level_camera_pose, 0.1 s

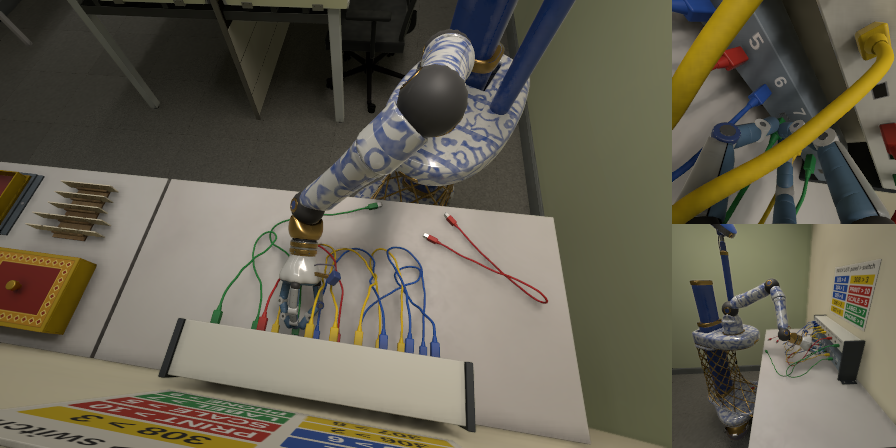R -122 681 85, -13 41 -90, -90 -44 -7, 4, tips 0 -15 145, 1 0 143, -11 8 145. Base. Camera 1566, -5 90 42, 100 5 0
R470670271487541410410456493004t500500500i500500500m500500500 B500500500

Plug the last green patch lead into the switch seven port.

R470671271486539409410456495007t500518490i482490485m523486483
